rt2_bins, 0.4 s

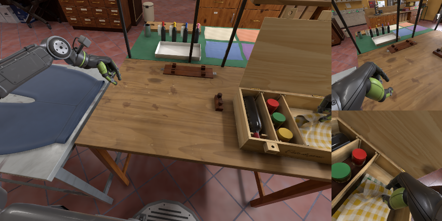R 516 -541 84, -20 0 -98, 98 -5 -20, 0, tips 16 40 123, 18 55 124, 7 45 62, -10 43 56, -22 42 51. L 560 287 144, -13 -48 -87, -99 14 7, 8, tips 15 -30 124, 16 -63 125, 6 -43 74, -10 -40 66, -21 -39 60. Base. Head 8 50. Camera 99 10 533, 63 9 -77, 14 -99 0

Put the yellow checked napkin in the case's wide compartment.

0 140 128 119 129 138 127 255 128 128 128 128 128 128 128 128 128 128 128 128 128 128 128 128 128 128 128 128 128 235 128 128 128 128 128 128 128 128 128 128 128 128 128 128 128 128 128 128 128 128
